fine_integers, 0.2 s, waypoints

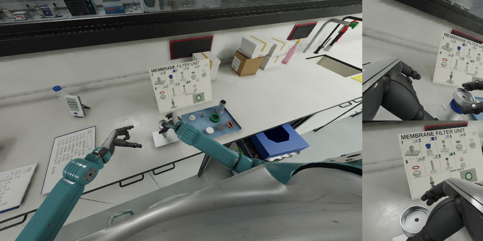R 482 -67 143, 41 59 -70, 82 -57 0, 90, tips 15 -6 125, 21 99 126, 4 99 126. L 435 81 174, 17 -85 -50, -98 -19 0, 72, tips 15 12 123, 16 -106 124, 6 -44 74. Base. Camera 92 -25 653, 59 -20 -78, -33 -95 0
48156,-6750,14318,-23108,-12000,-9679,9043,1487,-624,12451,2120,9901,12587,403,9937,12571,43497,8085,17350,17591,-14447,10179,7201,1523,1231,12299,1559,-10552,12380,610,-4387,7440,0,0,0

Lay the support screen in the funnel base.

47990,-7715,16160,-23113,-12004,-9678,9026,1496,-616,12455,2112,9833,12585,410,9961,12570,43513,8061,17347,17590,-14448,10179,7162,1514,1192,12312,1575,-10566,12421,613,-4385,7427,3,-2,0
